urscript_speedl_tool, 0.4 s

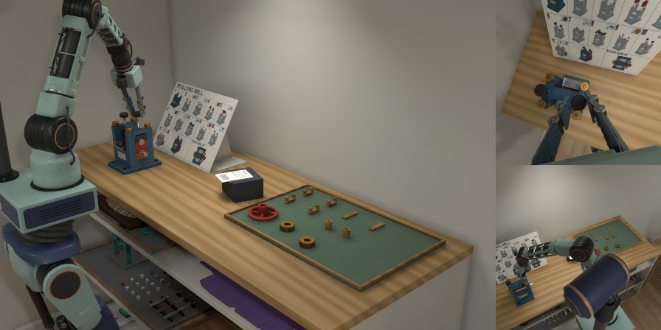R -422 592 2114, 12 94 32, 94 0 -35, 32. Base. Camera 830, 0 36 93, 100 1 0

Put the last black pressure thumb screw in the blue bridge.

speedl(in_tool([-0.013, 0.003, 0.028, 0.00, 0.02, 0.02]), a=5)
rq_move(212)
set_base([0.000, 0.000, 0.000])
